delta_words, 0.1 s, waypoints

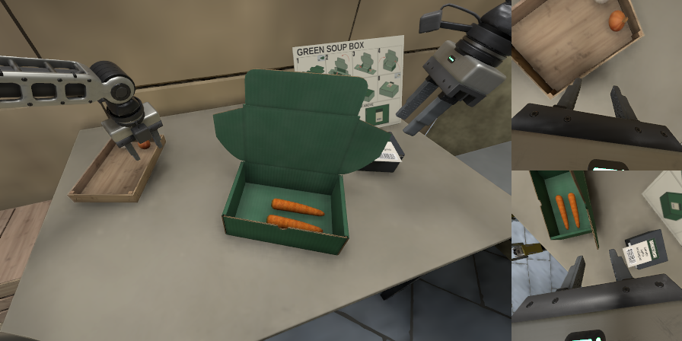R 288 230 356, -31 95 7, 20 0 98, 45. L -292 383 453, -10 97 22, 72 -8 68, 54. Base. Head 11 46. Camera 481, 0 72 70, 100 0 0

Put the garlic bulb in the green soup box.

R right 0 L left 43 down 3 away 32 tipaway 2 cw 6 tipleft 2 B500500500 E500499
